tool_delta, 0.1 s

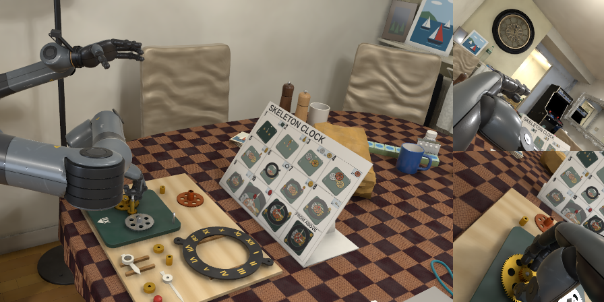R -197 687 1054, -1 100 2, 87 0 49, 28, tips 17 24 123, 25 68 125, 6 68 124, -13 40 66. L -257 378 1305, 76 3 -65, -63 30 -72, 96, tips 17 13 122, 29 -106 123, 6 -107 125, -18 -107 121. Base. Camera 736, 5 44 90, 99 -11 0

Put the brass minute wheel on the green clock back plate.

R500500500500500500499t500501500i500501500m500500501r500500501 L500500500 B500500500
